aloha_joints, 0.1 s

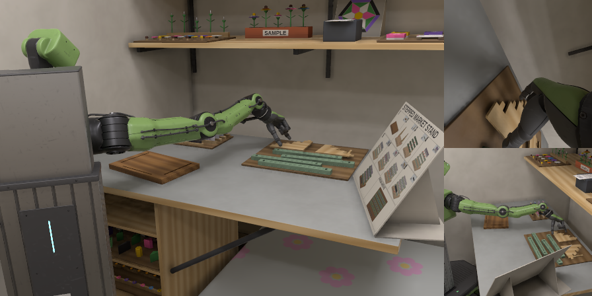R joints 65 60 27 -59 -19, 419 -834 42, -36 -42 -83, 76 -65 0, 61, tips 15 -5 124, 15 99 125, 6 44 74, -10 40 66. Torso joints 458. Base. Camera -1223 -232 559, 93 -19 -30, -21 -98 -3
[1.142, 1.042, 0.463, -1.027, -0.340, 0.64, 0.015, -0.005, 0.124, 0.015, 0.099, 0.125, 0.006, 0.044, 0.074, -0.010, 0.040, 0.066, 0.458, 0.000, 0.000, 0.000]

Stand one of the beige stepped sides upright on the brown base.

[1.145, 1.045, 0.476, -1.038, -0.344, 0.64, 0.015, -0.005, 0.124, 0.015, 0.099, 0.125, 0.006, 0.044, 0.074, -0.010, 0.041, 0.066, 0.438, 0.000, 0.000, 0.000]
